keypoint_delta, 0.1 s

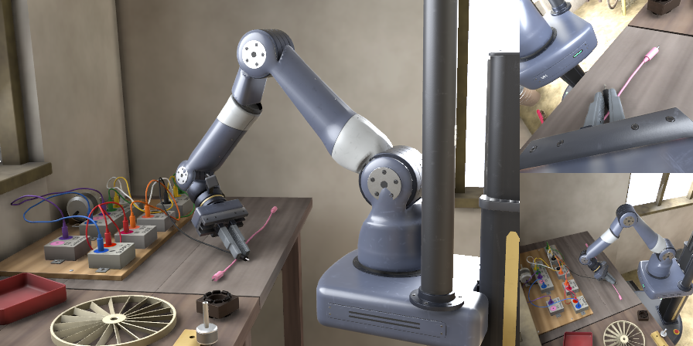R -59 440 1329, 46 61 -65, -82 0 -58, 11. Base. Camera 458, -1 20 98, 100 4 0

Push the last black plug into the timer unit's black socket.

R501501500491501495509501508 B500500500
